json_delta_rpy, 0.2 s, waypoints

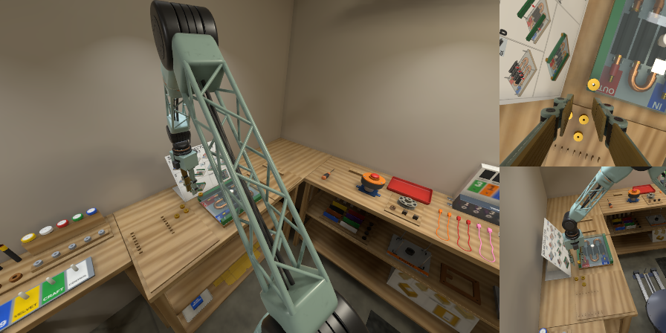R 817 -159 127, 0 0 -100, -99 -15 0, 39. Base. Camera 43 147 759, 60 -60 -53, -71 -71 0

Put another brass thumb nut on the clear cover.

{"arm": {"position": {"x": 6.9, "y": 21.1, "z": 0.2}, "rotation": {"roll": 0.1, "pitch": -0.4, "yaw": 31.7}}, "base": {"forward": -0.3, "left": 0.7, "turn_left": 0.0}}
